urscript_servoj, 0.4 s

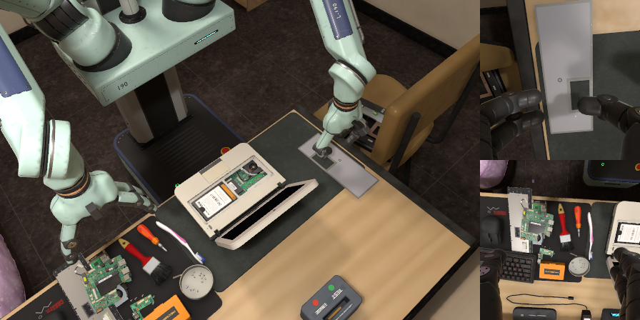R joints 12 32 -3 83 -40 72 -115, 625 -428 236, 0 0 -100, 0 100 0, 152, tips 0 -92 177, 15 90 178, -15 90 178. L joints -6 61 -6 73 -35 57 90, 712 178 44, 0 -1 -100, -2 -100 1, 44, tips 0 34 159, 15 -33 160, -15 -33 160. Torso joints 514. Camera 1094 -398 958, -48 31 -82, 64 77 -8
servoj([0.2056, 0.5562, -0.0586, 1.4518, -0.7015, 1.2592, -2.0135]) # right
rq_move(0) # right
set_thumb([0.000, -0.092, 0.177]) # right
set_index([0.015, 0.090, 0.178]) # right
set_middle([-0.015, 0.090, 0.178]) # right
servoj([-0.0981, 1.0717, -0.1022, 1.2679, -0.6064, 0.9959, 1.5668]) # left
rq_move(181) # left
set_thumb([0.000, 0.034, 0.159]) # left
set_index([0.015, -0.033, 0.160]) # left
set_middle([-0.015, -0.033, 0.160]) # left
set_torso([0.514])

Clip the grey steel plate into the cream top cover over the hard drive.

servoj([-0.0985, 1.0724, -0.1101, 1.2704, -0.6017, 0.9849, 1.5906]) # left
set_thumb([0.000, 0.035, 0.159]) # left
set_middle([-0.015, -0.033, 0.161]) # left
